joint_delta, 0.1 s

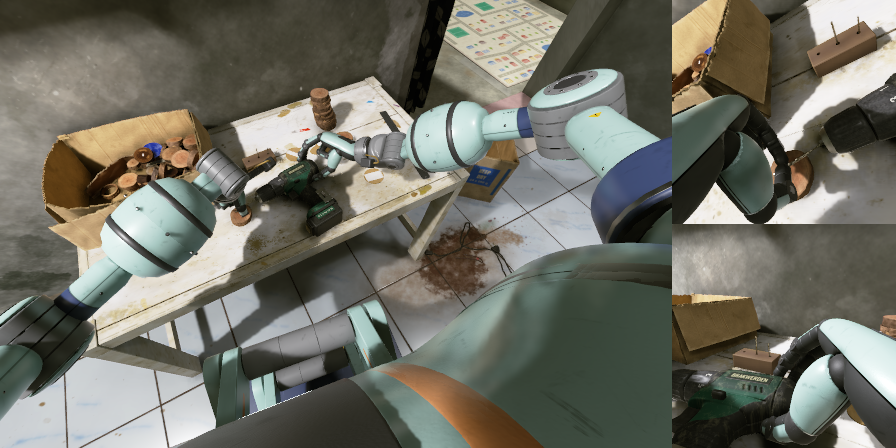R joints 70 39 -115 72 -123 -22 -120, 619 -129 37, 9 69 -72, 89 27 37, 42, tips 15 14 124, 24 72 126, 7 71 125, -10 43 55. L joints 43 17 -62 90 15 -92 80, 550 61 22, -12 -6 -99, -90 -41 14, 0, tips 18 -38 106, 20 -52 107, 6 -45 63, -10 -43 56. Torso joints 185. Camera 111 -23 596, 49 -17 -85, -33 -95 0

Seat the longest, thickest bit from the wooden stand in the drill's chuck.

R498501503500501499496485t501527494i498487497m500486495r500499501 L499512497508500530480500t500496498i500504498m500500500r500500500
